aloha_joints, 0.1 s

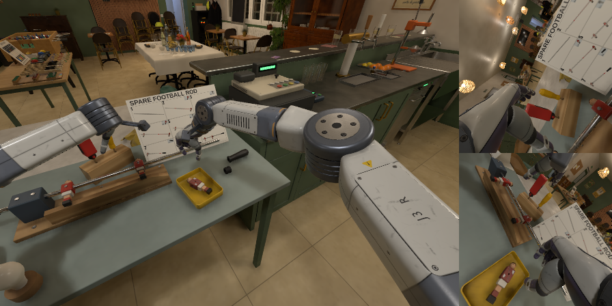R joints 97 -7 -109 46 115 -44 -18, 670 160 168, 8 -4 -100, 45 89 0, 28, tips 15 17 124, 15 77 126, 6 43 74, -10 40 66, -21 39 60. L joints 80 56 -75 94 26 -84 49, 665 441 242, 13 51 -85, -90 -30 -32, 96, tips 15 12 123, 21 -106 124, 4 -106 125, -13 -107 122, -27 -102 104. Torso joints 722. Base. Head 2 38. Camera 136 3 596, 79 3 -62, 4 -100 0
[1.402, 0.980, -1.311, 1.638, 0.446, -1.465, 0.861, 1.00, 0.015, 0.012, 0.123, 0.021, -0.106, 0.124, 0.004, -0.106, 0.125, -0.013, -0.107, 0.122, -0.027, -0.102, 0.104, 1.693, -0.124, -1.900, 0.798, 2.000, -0.769, -0.305, 0.29, 0.015, 0.017, 0.124, 0.015, 0.077, 0.126, 0.006, 0.043, 0.074, -0.010, 0.040, 0.066, -0.021, 0.039, 0.060, 0.722, 0.000, 0.000, 0.000, 0.035, 0.665]

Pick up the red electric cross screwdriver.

[1.402, 0.981, -1.311, 1.639, 0.446, -1.464, 0.861, 1.00, 0.015, 0.012, 0.123, 0.021, -0.106, 0.124, 0.004, -0.107, 0.125, -0.013, -0.107, 0.121, -0.029, -0.104, 0.103, 1.693, -0.124, -1.900, 0.798, 2.000, -0.769, -0.306, 0.29, 0.016, 0.017, 0.125, 0.015, 0.077, 0.126, 0.006, 0.043, 0.073, -0.010, 0.040, 0.066, -0.021, 0.039, 0.060, 0.722, 0.000, 0.000, 0.000, 0.034, 0.664]
